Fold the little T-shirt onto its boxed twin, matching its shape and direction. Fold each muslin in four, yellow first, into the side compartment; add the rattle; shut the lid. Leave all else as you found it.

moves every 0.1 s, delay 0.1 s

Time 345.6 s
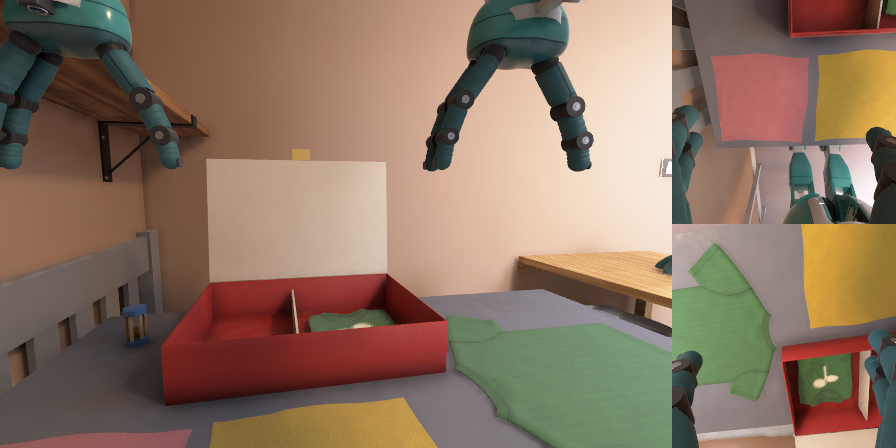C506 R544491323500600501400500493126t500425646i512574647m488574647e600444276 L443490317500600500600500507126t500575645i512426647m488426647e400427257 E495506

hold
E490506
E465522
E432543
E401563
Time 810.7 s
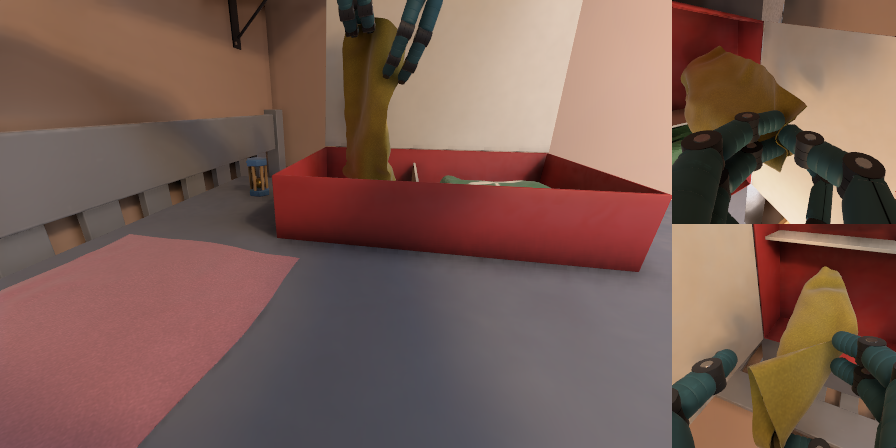C522 R521482375472587540487538409069t500457646i512543646m488543646e580441291 L507468373522571567505430571000t500505643i512492645m488495645e430458311 E508522

R496501496500501500500t500502500i500498500m500498500
R498500496500502500500t500509499i500493500m500493500
R499499496t500499500i500499500m500499500
R499498496500501499500t500501500i500497500m500497500
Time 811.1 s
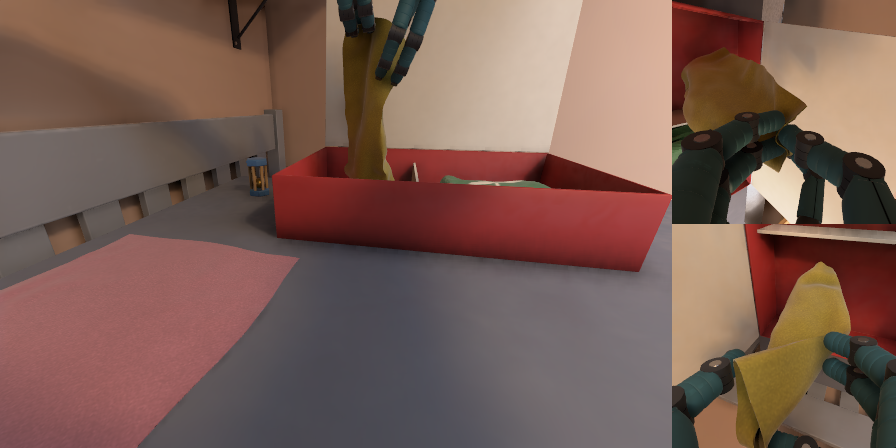C522 R520482373473587541485539409057t500463645i512537646m488538646e581440290 L507468373522570567505430571000t500505643i512492645m488495645e430458311 E508522

R499497496t500506500i500495500m500495500
R499498496499501499500t500515498i500489499m500489499
R501498497t500523495i500483497m500483497
R501498497500501500500t500522494i500482496m500482496e502494498
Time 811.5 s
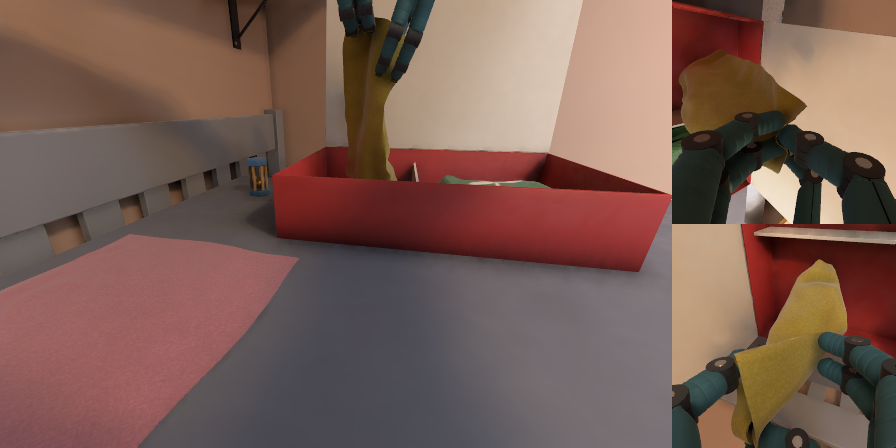C522 R520481372475588541484538409034t500476643i512527646m488528646e581439290 L507468373522570567505430571000t500505643i512492645m488495645e430458311 E508522

R501498497500502500500t500513497i500488498m500488498
R501498497t500504500
R501497497500501498500t500496502i500501501m500501501
R502497497500501498500t500490504i500506502m500506502
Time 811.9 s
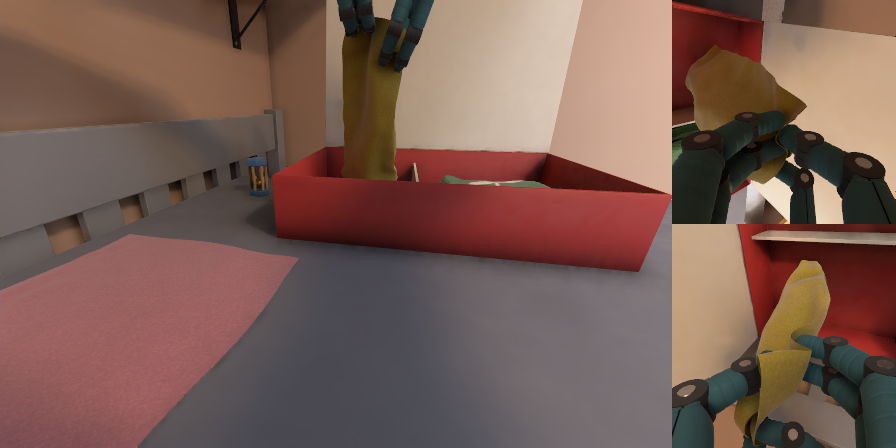C522 R520481370475588542482538409011t500488641i512516643m488516643e582437289 L507468373522570567505430571000t500505643i512492645m488495645e430458311 E508522

R502497498499501498500t500487504i500508503m500508503
R504497498499501498500t500492503i500504502m500504502
R503496498500501498500
R504495498500501498500t500502501i500497501m500497501
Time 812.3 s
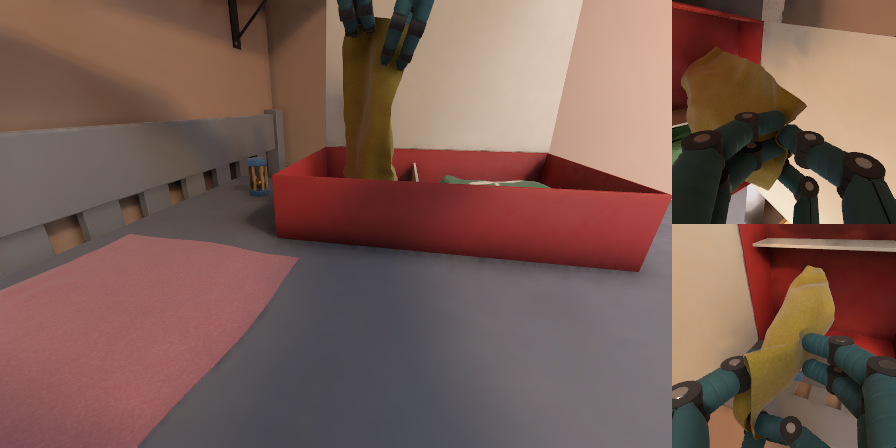C522 R521479369479589541482538409029t500477645i512523646m488523646e581435289 L507468373522570567505430571000t500505643i512492645m488495645e430458311 E508522

R504495498499501498500t500504499i500497499m500497499
R505495498499501498500t500514495i500490497m500490497
R505495498500501498500t500522491i500483494m500483494
R505495499500501498500t500520491i500484494m500484494
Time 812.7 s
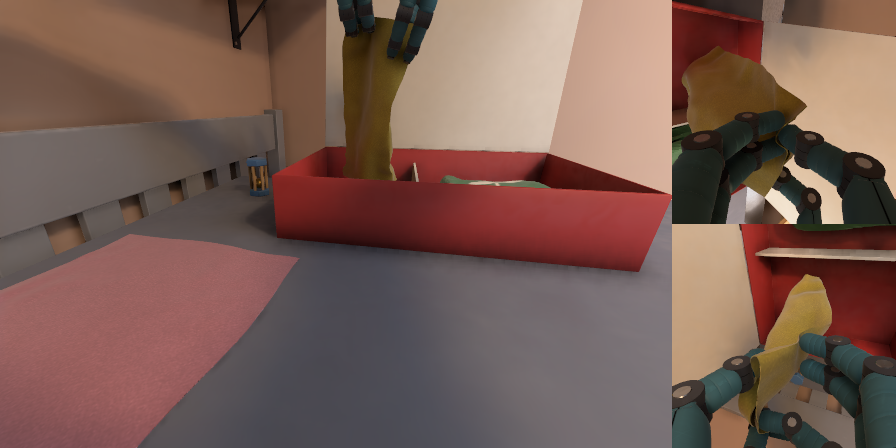C522 R523477369482589541482538409014t500485643i512516645m488516645e582433288 L507468373522570567505430571000t500505643i512492645m488495645e430458311 E508522

Rt500513495i500488496m500488496
R500499500t500504500i500495500m500495500
Rt500499502i500499501m500499501
Rt500497503i500500502m500500502
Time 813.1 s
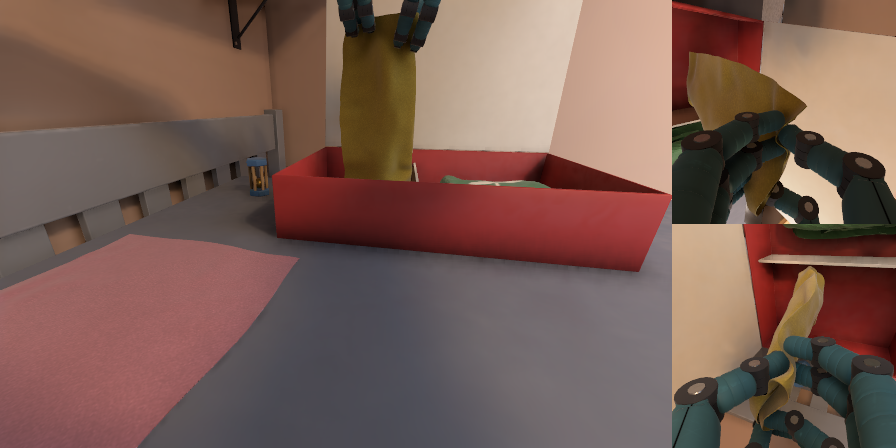C522 R524476368484590541482538409000t500495640i512508643m488508643e581433288 L507468373522571567505430571000t500505643i512492645m488495645e430458311 E508522

Rt500496503i500501501m500501501
Rt500496503i500502502m500502502
Rt500496502
Rt500497502i500502501m500502501
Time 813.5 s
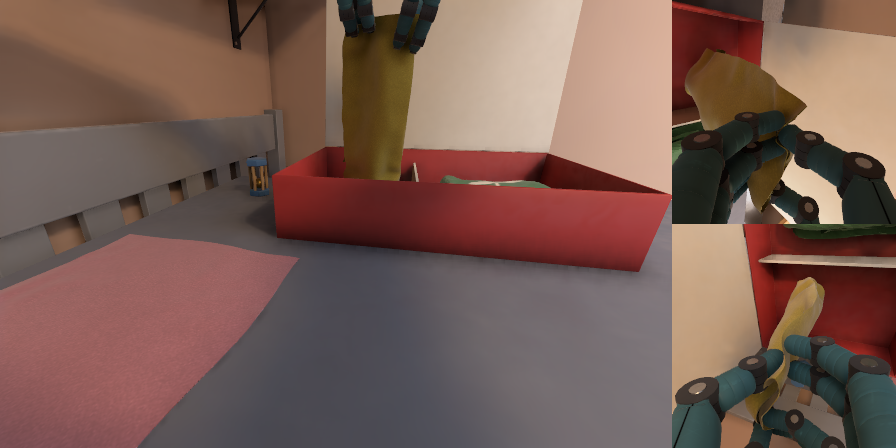C522 R524476368484590541482538409001t500491643i512509645m488509645e581433288 L507468373522570567505430571000t500505643i512492645m488495645e430458311 E508522

hold
hold
Rt500499501m500501501
Ri500501501
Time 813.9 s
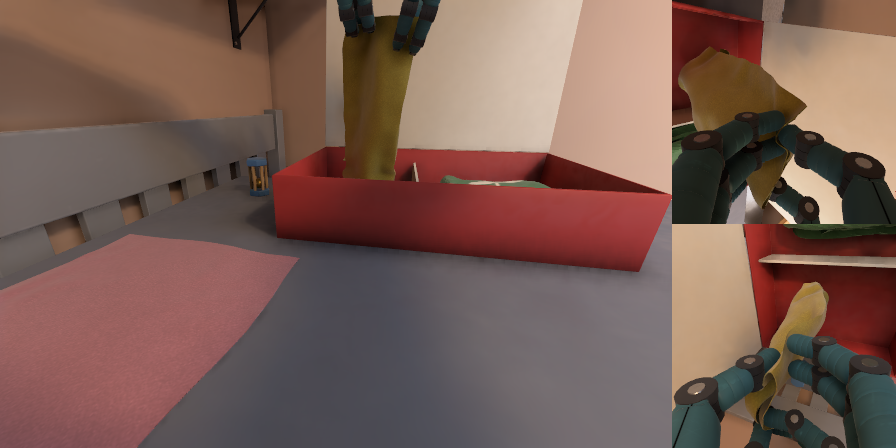C522 R524476368484590541482538409005t500489645i512510646m488511646e581433288 L507468373522570567505430571000t500505643i512492645m488495645e430458311 E508522

hold
hold
hold
Ri500499500
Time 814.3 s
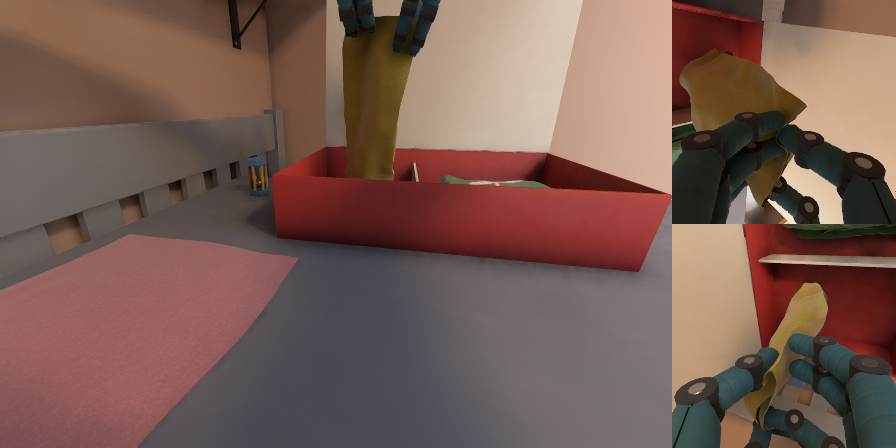C522 R524476368484590541482538409006t500488645i512512647m488511647e581433288 L507468373522570567505430571000t500505643i512492645m488495645e430458311 E508522

hold
hold
hold
hold
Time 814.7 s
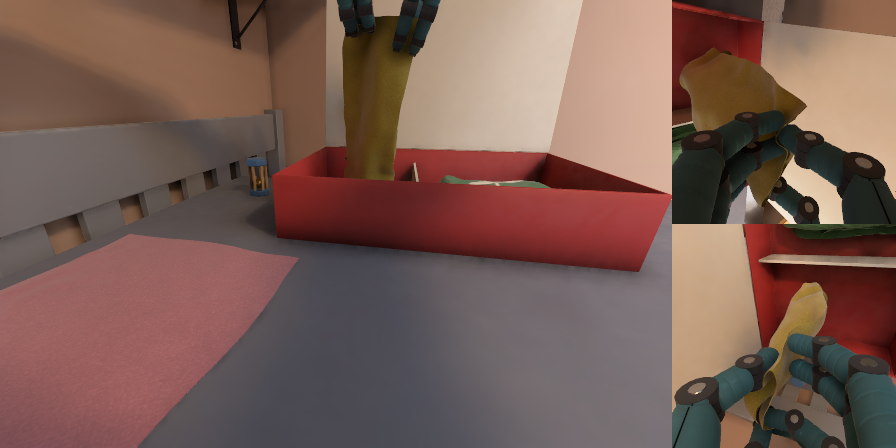C522 R524476368484590541482538409006t500488645i512511647m488511647e581433288 L507468373522570567505430571000t500505643i512492645m488495645e430458311 E508522

hold
hold
hold
hold
hold
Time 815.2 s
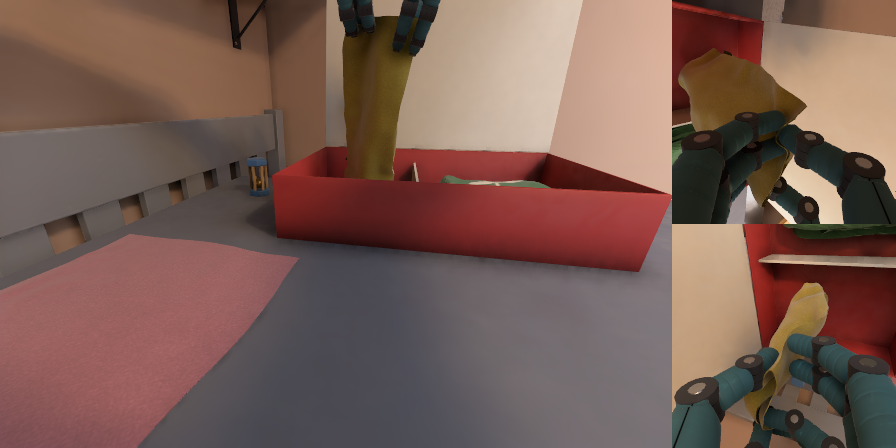C522 R524476368484590541482538409006t500488645i512511646m488511647e581433288 L507468373522571567505430571000t500505643i512492645m488495645e430458311 E508522

hold
hold
Rt500499500i500501500
Rt500498500i500502500m500502500
Rt500496500i500504500m500503500
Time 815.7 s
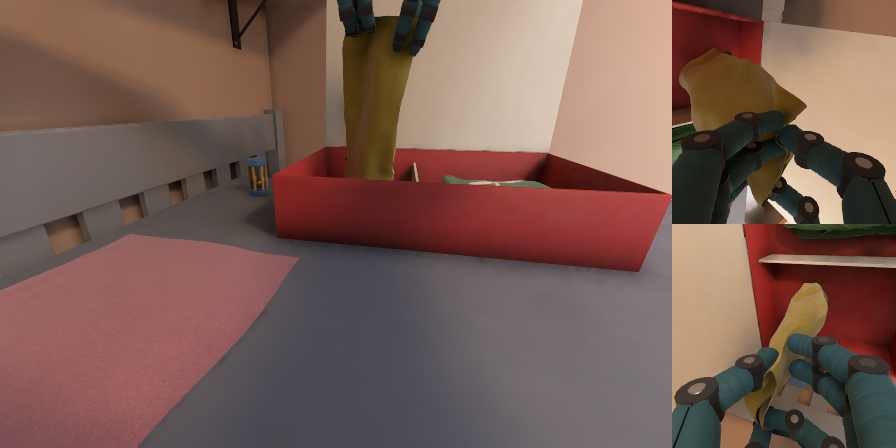C522 R524476368484590541482538409007t500487645i512511646m488512647e581433288 L507468373522571567505430571000t500505643i512492645m488495645e430458311 E508522

Rm500503500
hold
Rt500502500i500499500m500499500
Rt500505499i500496499m500496499
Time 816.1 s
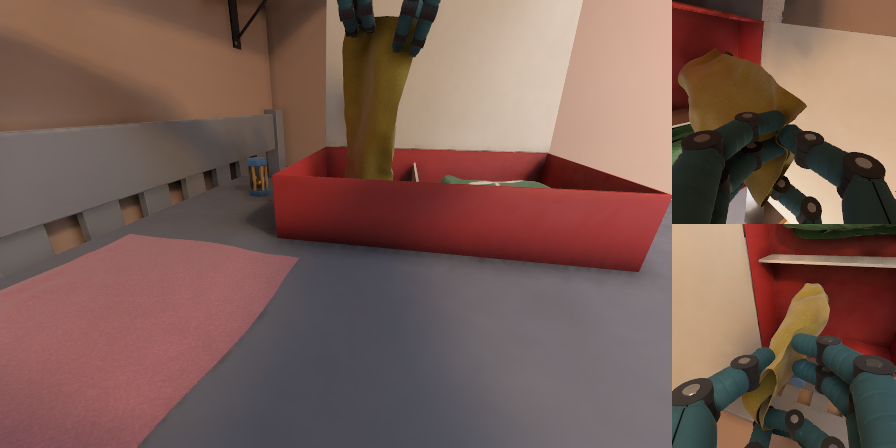C522 R524476368484590541482538409012t500485645i512514647m488514647e581433288 L507468373522570567505430571000t500505643i512492645m488495645e430458311 E508522

Rt500510496i500492497m500492497
Rt500513494i500489496m500489496
hold
Rt500510496i500492497m500492497
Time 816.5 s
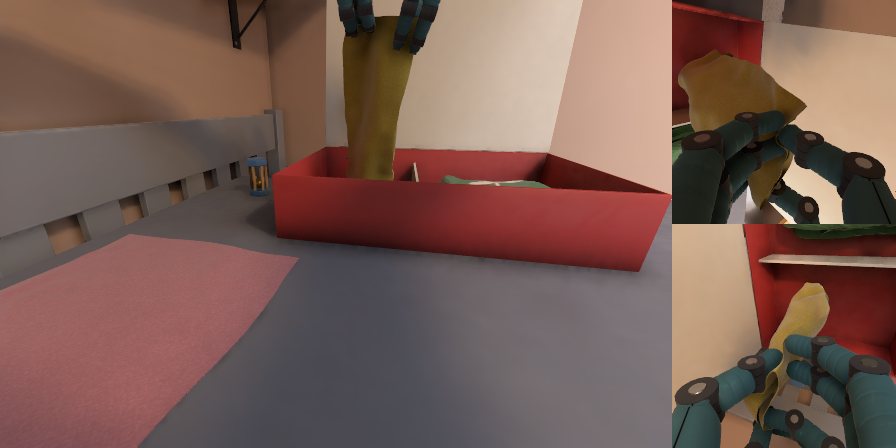C522 R524476368484590541482538409000t500494642i512507644m488506644e581433288 L507468373522570567505430571000t500505643i512492645m488495645e430458311 E508522

R499500500t500510496i500492497m500492497
Rt500514493i500489495m500489495
Rt500515492i500488494m500487494
Ri500487494
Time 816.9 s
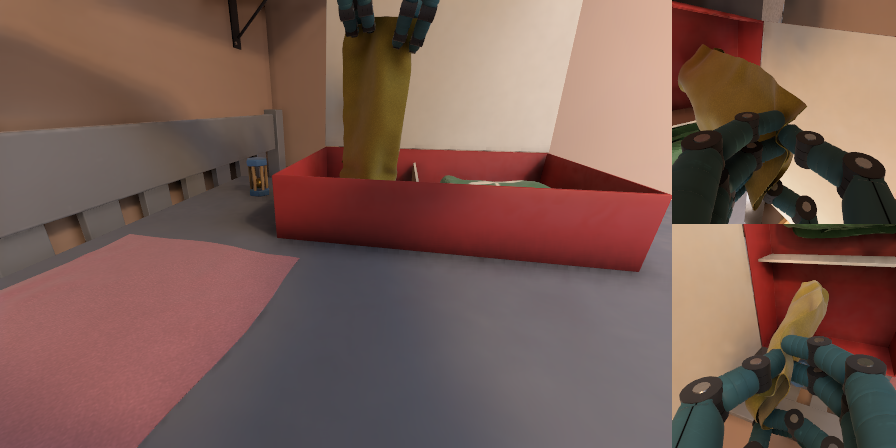C522 R524476368484590541482538409000t500495642i512506644m488506644e581433288 L507468373522570567505430571000t500505643i512492645m488495645e430458311 E508522

hold
hold
hold
hold
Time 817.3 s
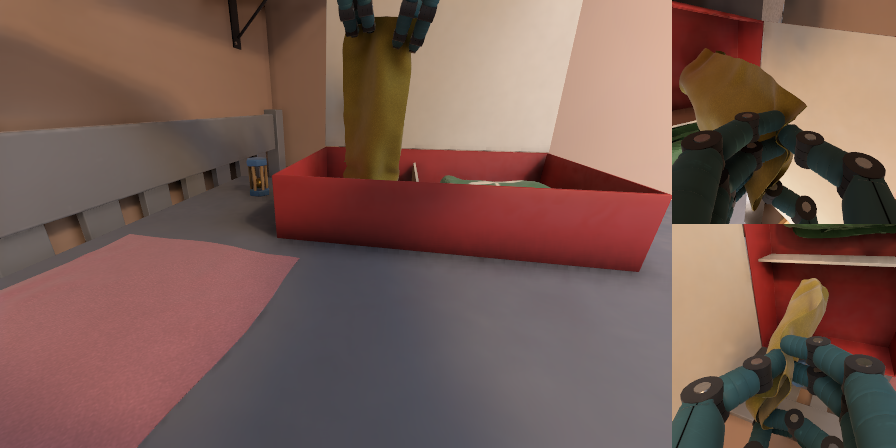C522 R524476368484590541482538409000t500495642i512505644m488506644e581433288 L507468373522570567505430571000t500505643i512492645m488495645e430458311 E508522

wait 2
R498501498500501500500 L499501497499500500500
R497502495 L497501495498500500500
R496502493500501500500 L495502493497501501500
R495502492500502500500 L495502492496501501500
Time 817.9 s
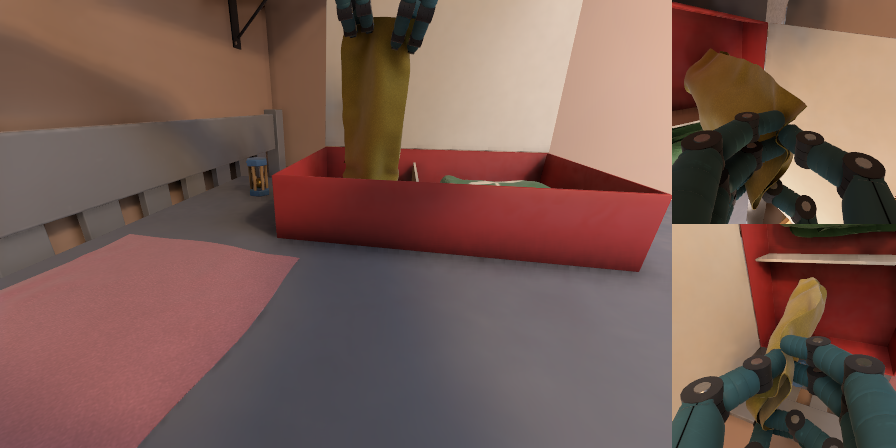C522 R523476367484590541481538410000t500495642i512505644m488506644e582433288 L506469371522572565506432573000t500505643i512492645m488495645e428458311 E508522

R494503492501502500500 L495503490495501501500
R494503491501502500500 L494503489495501501500
R494503490500502500500 L494504489495500501500
R494503489500502500500 L493504489495500501500
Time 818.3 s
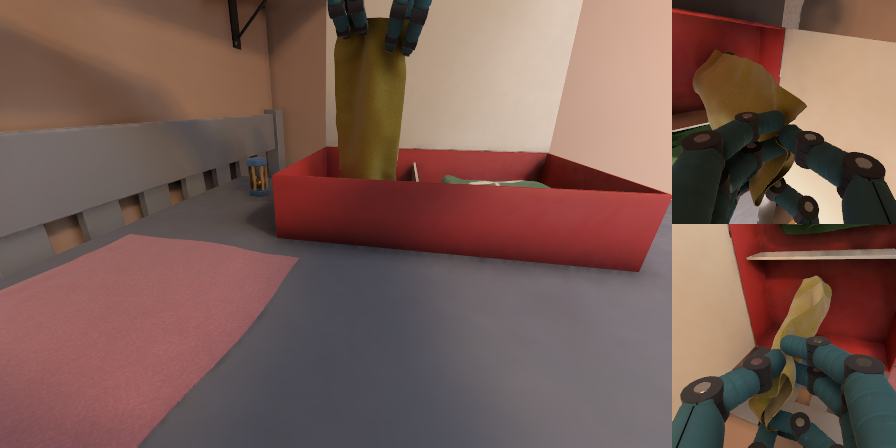C522 R520478362486589543478539411000t500495642i512505644m488506644e583432287 L503471366522578559508438578000t500505643i512492645m488495645e426458311 E508522

R494504489500502500500 L493503489495501501500
R493504490500502500500 L493503489494501501500
R493503490500502500500 L494503488494501501500
R493503490500502500500 L494503489495501501500
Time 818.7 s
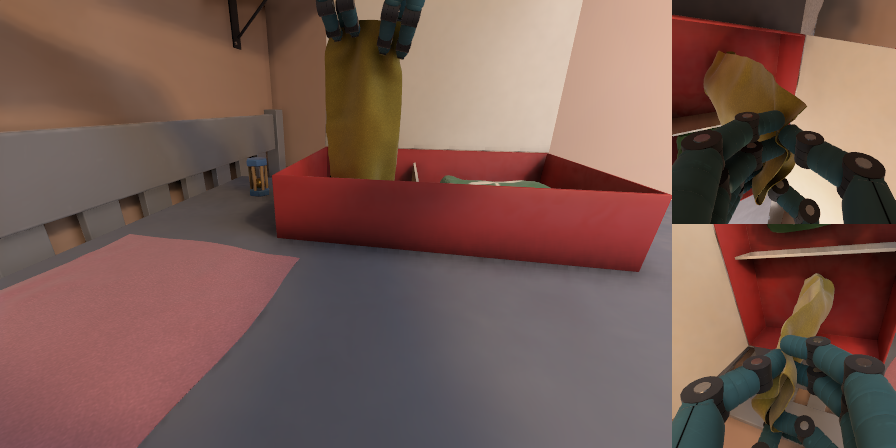C522 R517479358487589544475539412000t500495642i512505644m488506644e583431286 L500472360521582552510445583000t500505643i512492645m488495645e424458310 E508522

R495503491500502500500 L494503491496501501500
R495503492500502500500 L494503492496500501500
R495502493 L495502492496500501500
R496502494500501500500 L497502494497500501500
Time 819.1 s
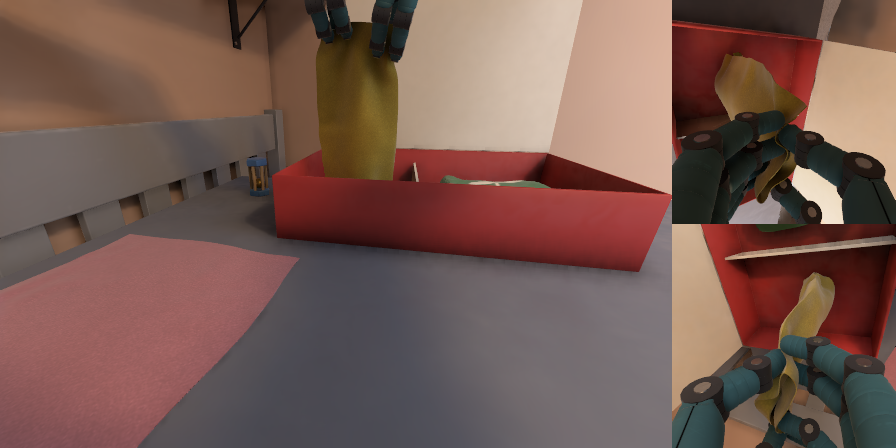C522 R515480355488589544473539412000t500495642i512505644m488506644e583430286 L498473357521585548511449585000t500505643i512492645m488495645e422458310 E508522

L498501496
hold
L500500500
hold
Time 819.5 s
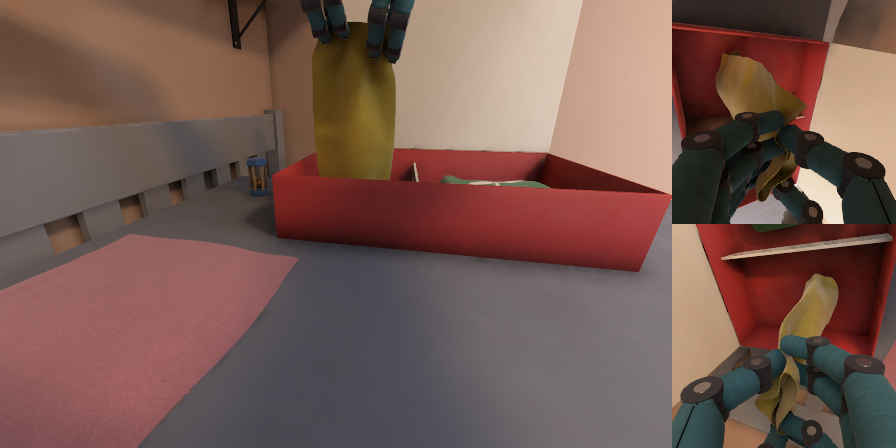C522 R515481354488589544472540412000t500495642i512505644m488506644e583430286 L498473356520586547511450586000t500505643i512492645m488495645e422458310 E508522

hold
hold
hold
hold
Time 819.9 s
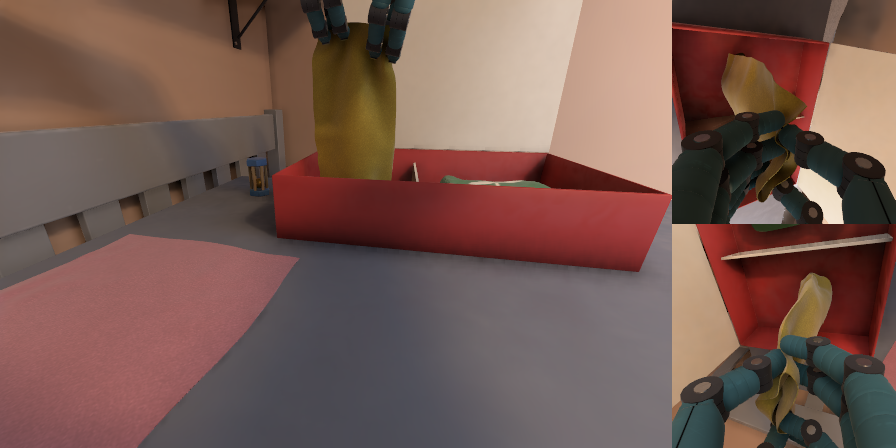C522 R515481354488589544472540412000t500495642i512505644m488506644e583430286 L498474356520586547511450586000t500505643i512492645m488495645e422458310 E508522

hold
hold
hold
hold
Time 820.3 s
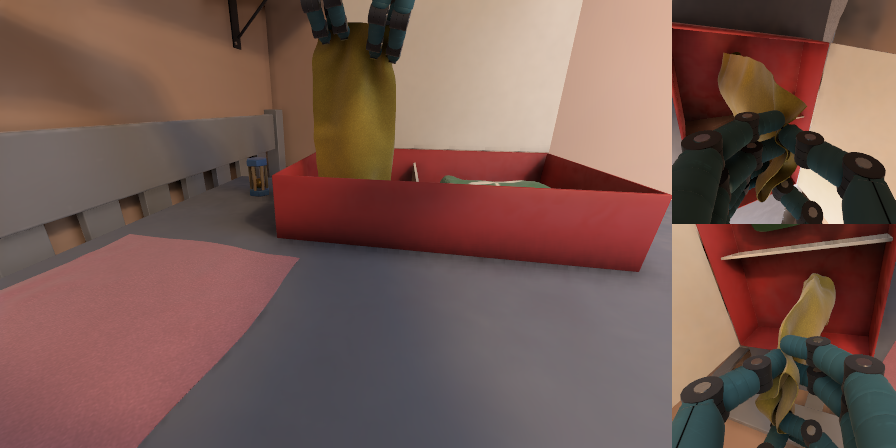C522 R515481354488589544472539412000t500495642i512505644m488506644e583430286 L498474356520586547511450586000t500505643i512492645m488495645e422458310 E508522

R499500495501500499500 L500501495
R499501490 L499503491
R499502489502500499500 L498504491500501500500
R500504492502501499500 L499505495
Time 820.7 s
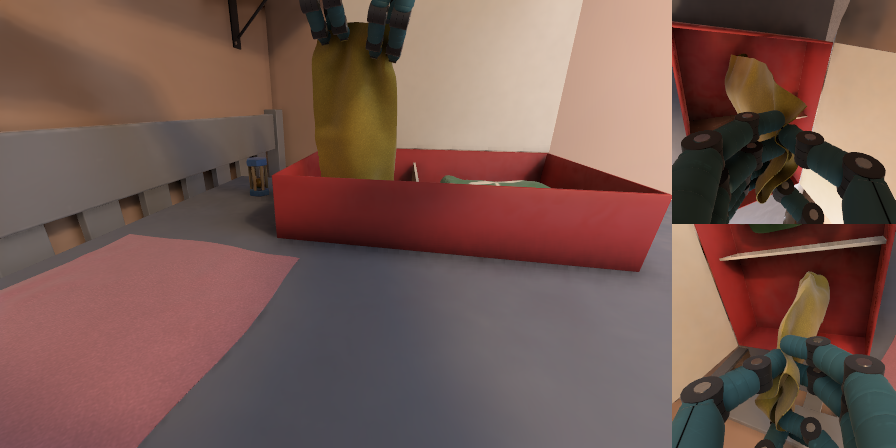C522 R514481351489588546473541413000t500495642i512505644m488506644e584429285 L497475353520586547512450586000t500505643i512492645m488495645e421459310 E508522

R500506497 L500506499
R500508501 L501508503
R501510503 L501510505
R501511505 L501512506
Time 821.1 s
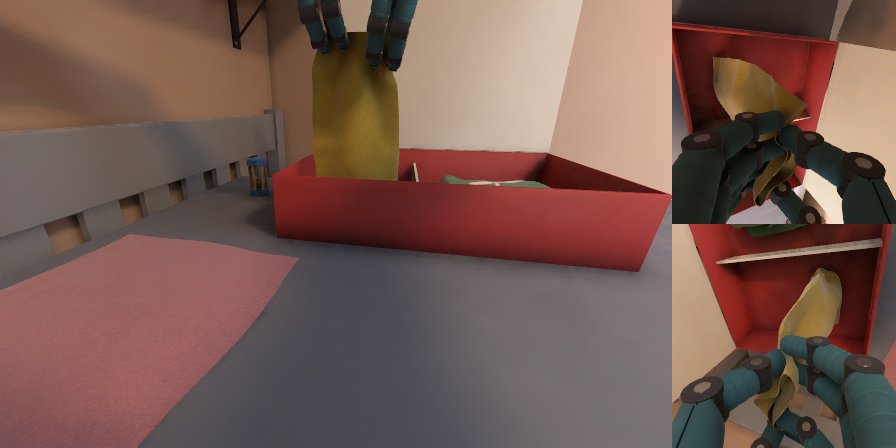C522 R515485351490588546472542414000t500495642i512505644m488506644e584430285 L498479354520586547512450586000t500505643i512492645m488495645e421460310 E508522

R501511506 L502511507
R501511507 L502510508
R502511507 L502510508499500500500
R502510508e497502502 L502510508
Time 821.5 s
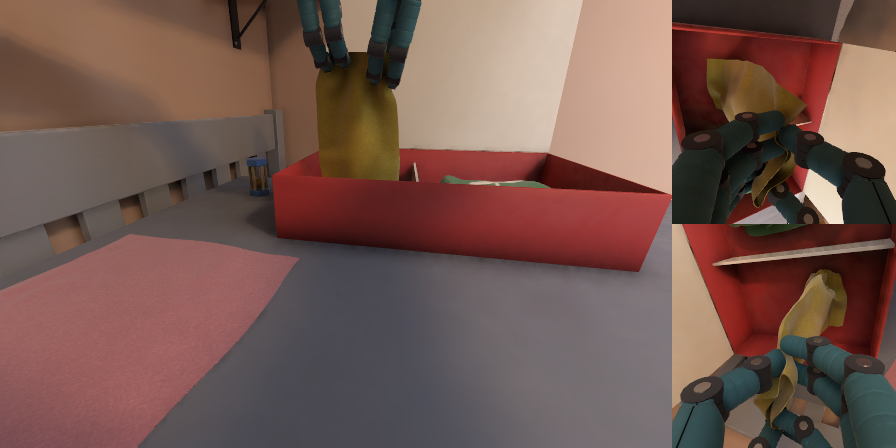C522 R515489353490588546472542414000t500495642i512505644m488506644e584433287 L498483357520586546512451586000t500505643i512492645m488495645e421463310 E508522

R502510509e497502502 L502510508
R501509509e498506503 L501510509
R502510510499499500500 L502509510
R502509511 L502508511
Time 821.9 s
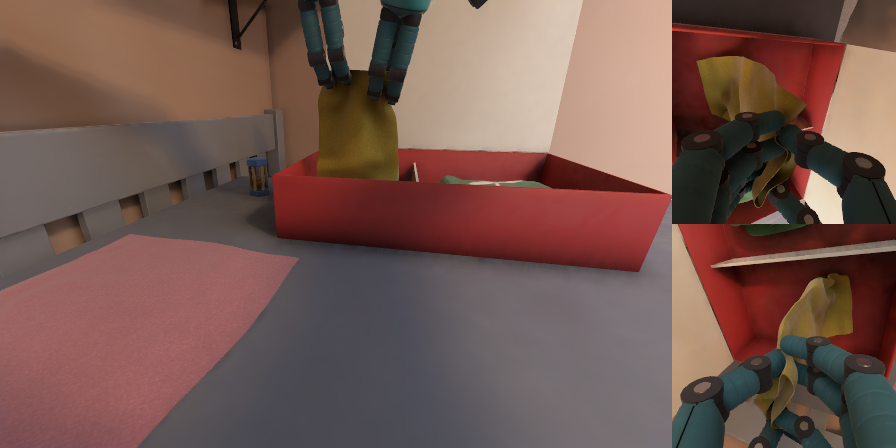C522 R516493357490588546473542413000t500495642i512505644m488506644e583435288 L499486361521586546512451586000t500505643i512492645m488495645e423465310 E508522

R503510510 L502510511
R502510510 L502510511499500500500
R502510510 L503510510
R503509511499500500500 L502509510
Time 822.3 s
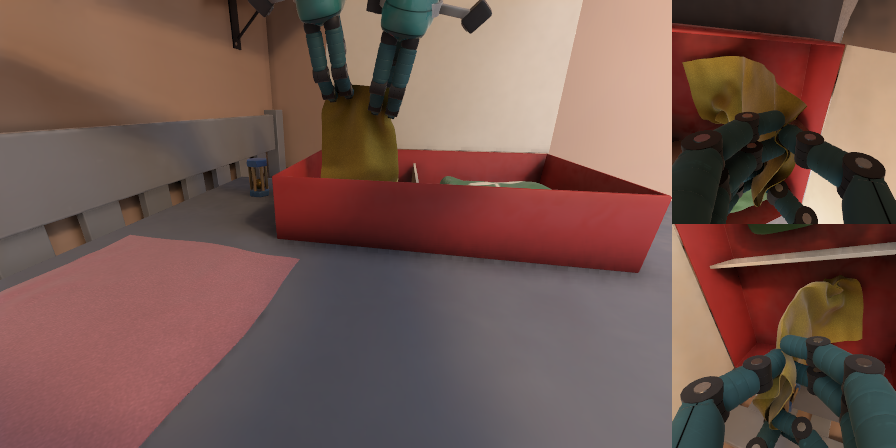C522 R519499360490588545472541413000t500495642i512505644m488506644e583440288 L502492364521587545513452587000t500505643i512492645m488495645e426468309 E508522

R503509511 L502509510500500500500
R502510510 L502509510
R502509510499500500500 L502509510499500500500
R502508510 L502509510
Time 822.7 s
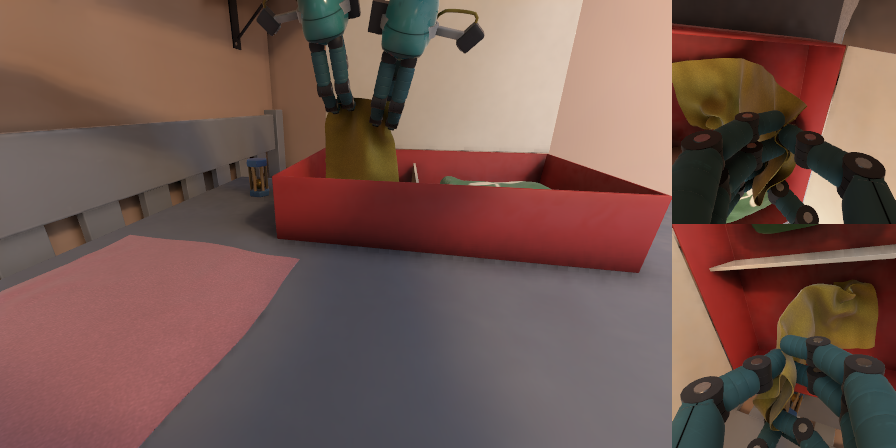C522 R520503365490589544472540413000t500495642i512505644m488506644e581443289 L503496369521587544513453587000t500505643i512492645m488495645e429469310 E508522

R501509510499500501500 L502509510499500500500
R502509510 L502509509
R502508510 L503508509
R502507509499500500500 L502508510499500501500
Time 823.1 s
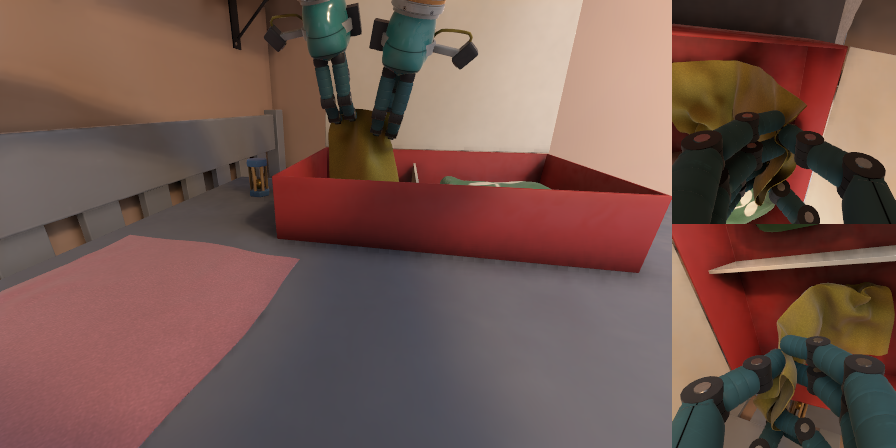C522 R521507369489590543472539412000t500495642i512505644m488506644e579447290 L504500373521588543513454588000t500505643i512492645m488495645e431471310 E508522

R502508509 L502507510
R502507509 L502506509
R501507509499499501500 L502507508499500500500
R501506508 L502507508
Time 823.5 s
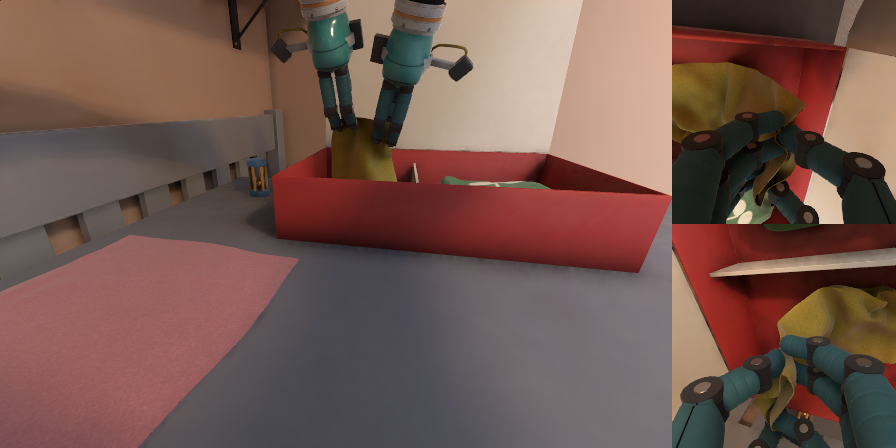C522 R522510373488590541473537411000t500495642i512505644m488506644e576450292 L505504377520589541513456589000t500505643i512492645m488495645e435471310 E508522

R502507508499500500500 L502506508499501500500
R502506508499500500500 L501506508499501500500
R502505508 L501506508499500500500
R502505507499500500500 L502505507499500501500
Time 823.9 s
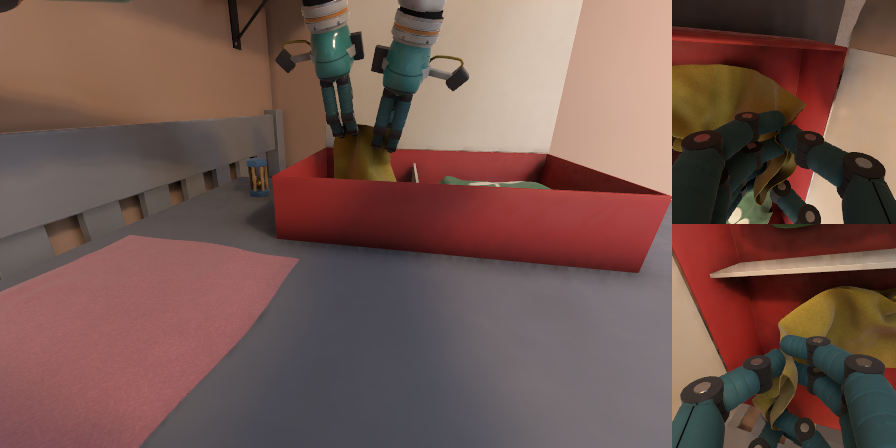C522 R523513376488591540473536411000t500495642i512505644m488506644e573453293 L506506380520590540514457589000t500505643i512492645m488495645e438471311 E508522

L501502504
R500501501 L500501501500500500500
R500500500500500500500
L500500500
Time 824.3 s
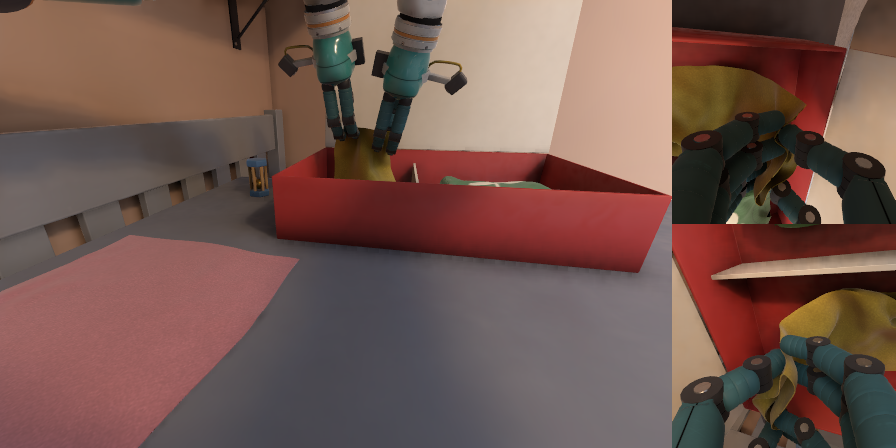C522 R523513377488591539473535410000t500495642i512505644m488506644e572454293 L506507381520590539514458590000t500505643i512492645m488495645e439471311 E508522

hold
R500501499 L500501497499500500500
R499502497499499500500 L499502494498500500500
R499503495498499501500 L498503492498500501500
R499504495 L498503492497500501500
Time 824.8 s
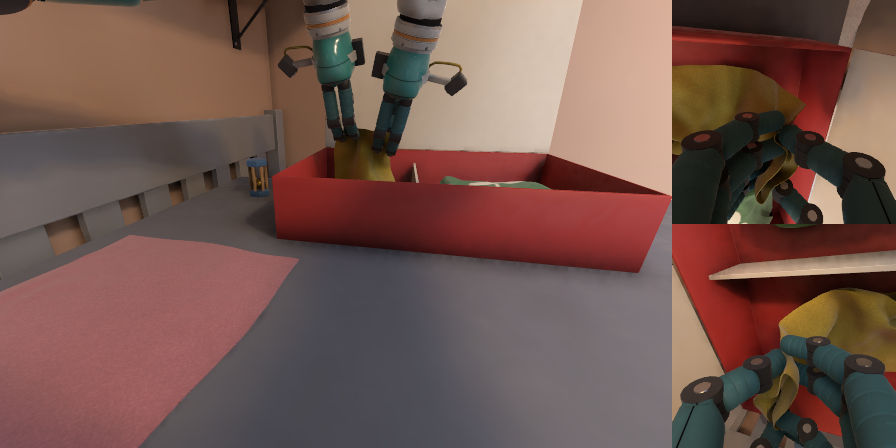C522 R522514376487592538473534410000t500495642i512505644m488506644e572454293 L505507379519591537515460590000t500505643i512492645m488495645e438472311 E508522

R500504494498500500500 L498503491497500500500
R499504494498499500500 L498504491497500500500
R499505494498499501500 L498505490497500501500
R499506493498500501500 L498506490
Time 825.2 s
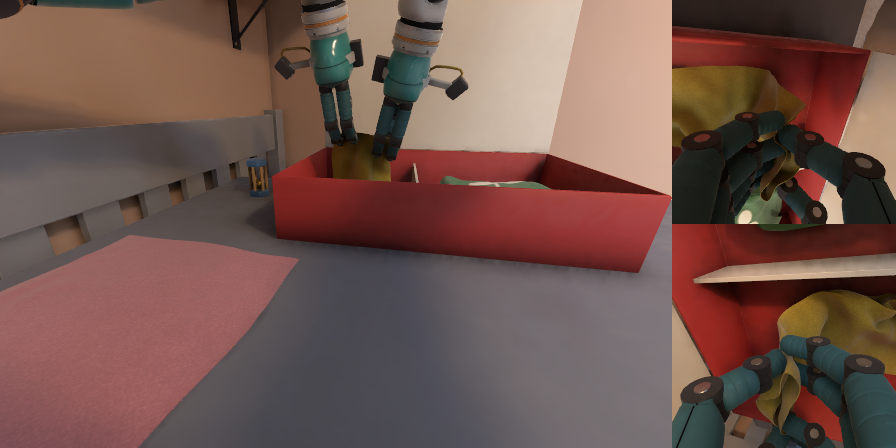C522 R522516373486593535474531409000t500495642i512505644m488506644e574455293 L505509375519592533515464592000t500505643i512492645m488495645e437473310 E508522

R499506493498500500500 L498506490498500500500
R498506493498500500500 L498507489497500500500
R498507492498499501500 L498507489497501501500
R499508492498499501500 L498508489497501501500
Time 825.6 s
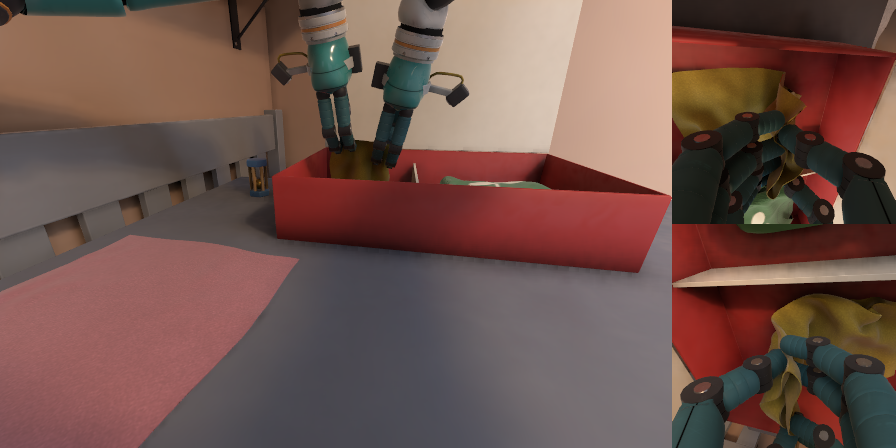C522 R521519371486593533474529408000t500495642i512505644m488506644e575456293 L504512371518593531515466593000t500505643i512492645m488495645e434474310 E508522

R500507492498500500500 L498508489497500500500
R499507492498500500500 L498508489497500500500
R498507492497499500500 L498509489496501501500
R498508492497499501500 L498510489496501501500
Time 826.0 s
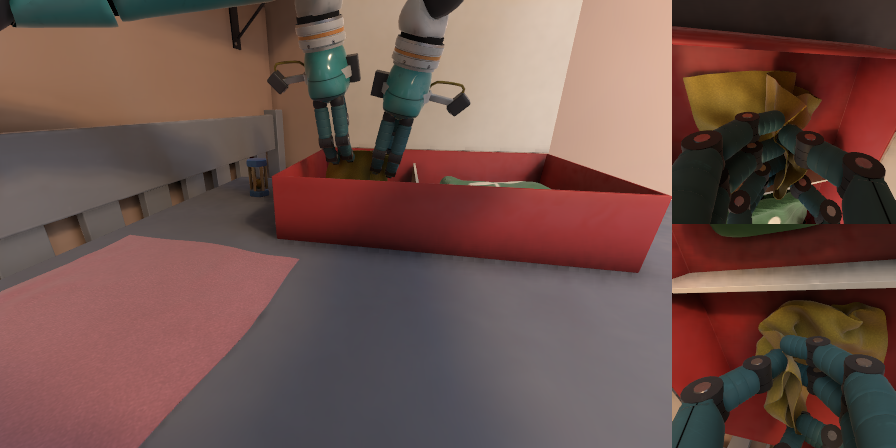C522 R521522367485594530474526407000t500495642i512505644m488506644e576457292 L503515366518595527516470594000t500505643i512492645m488495645e432477310 E508522

R499507493497499501500 L499510489496500501500
R499507493497499500500 L499509490495500501500
R499507493496499500500 L499509490495501501500
R498507493496499501500 L498510491496501501500
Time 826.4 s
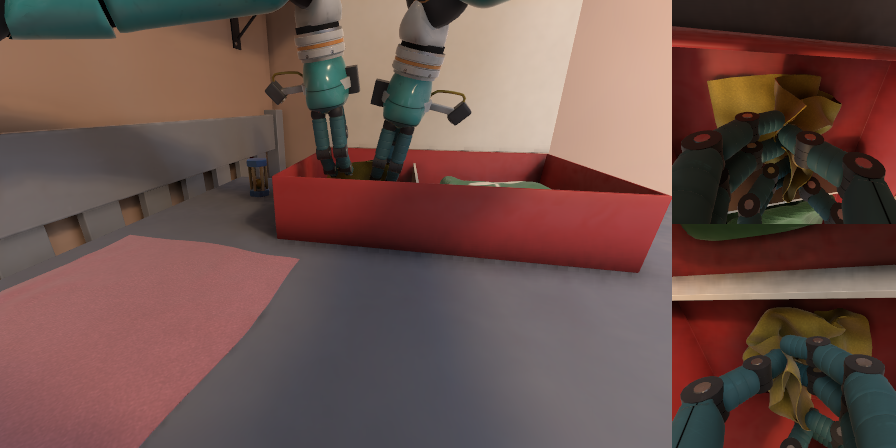C522 R520525364484595525476521405000t500495642i512505644m488506644e577458293 L502519362517597520517477596000t500505643i512492645m488495645e432479309 E508522

R499506494497500501500 L498511491496501501500
R499506493497500500500 L498510492495500501500
R499505493497499500500 L499509492495500501500
R499504494497499501500 L499509493496501501500
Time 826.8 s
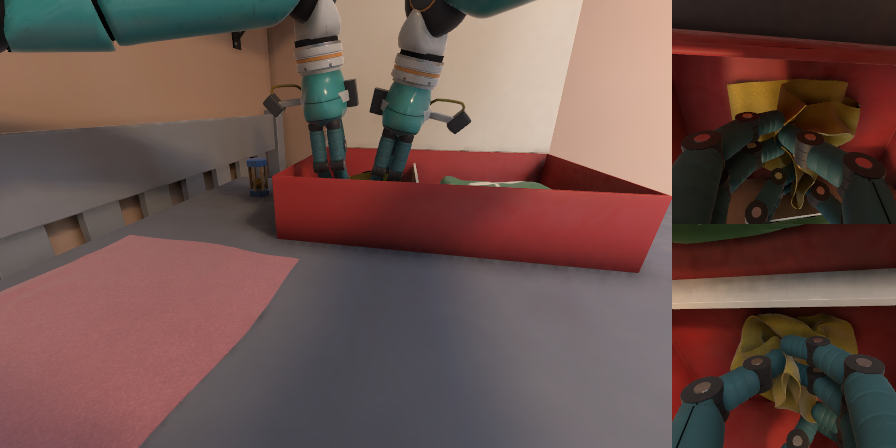C522 R520528361483596521476516404000t500495642i512505644m488506644e577460293 L502524358515598514518484597000t500505643i512492645m488495645e432480309 E508522

R499504494497499501500 L498509493496501501500
R499504495497499500500 L498508494496500501500
R498504495497499500500 L499508495497500500500
R499503495497500501500 L499507495497500500500
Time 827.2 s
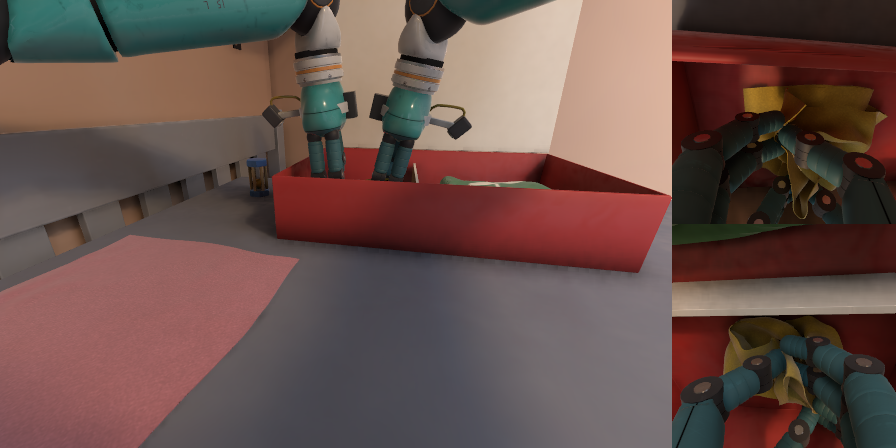C522 R519530358482597516477511403000t500495642i512505644m488506644e577461293 L501528355514599508519490598000t500505643i512492645m488495645e432482308 E508522

R500502495497500501500 L499506495497501501500
R500501496 L499505496497501501500
R499501498499500500500 L500504498
hold
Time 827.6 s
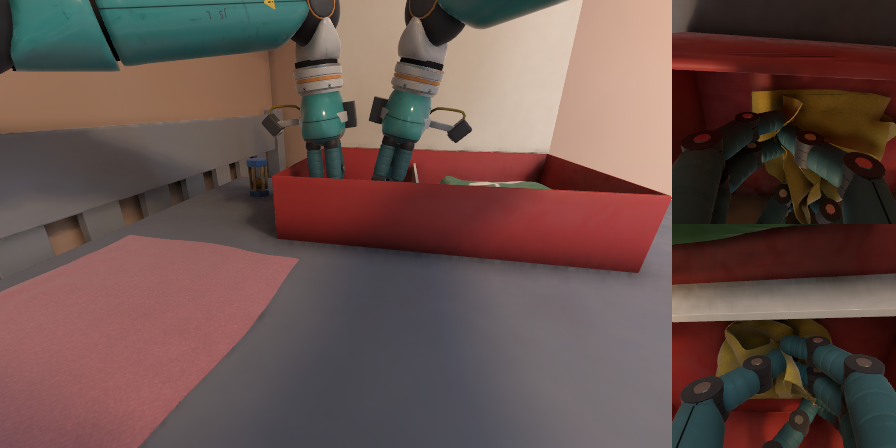C522 R519531356481597513477509403000t500495642i512505644m488506644e577461293 L501530353513599504520494598000t500505643i512492645m488495645e432483308 E508522

R500500500
hold
Ri500488495
R500500499499499500500t500510495i500492497m500491497 L499500499t500488494i500511496m500509496
R500499498498499500500t500499500i500501500m500501500 L499500498499500500500t500500499i500502499m500499499
